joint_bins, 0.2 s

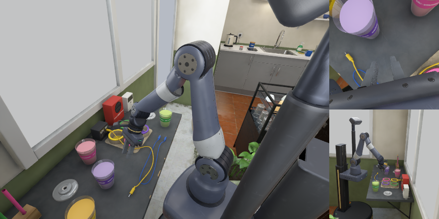R joints -6 26 109 36 46 -98, 406 137 86, 4 42 -91, 98 -20 -5, 30. Torso joints 503. Base. Camera -34 433 673, 51 -66 -55, -77 -64 5

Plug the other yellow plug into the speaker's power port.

113 119 149 132 125 96 70 128 128 128 128
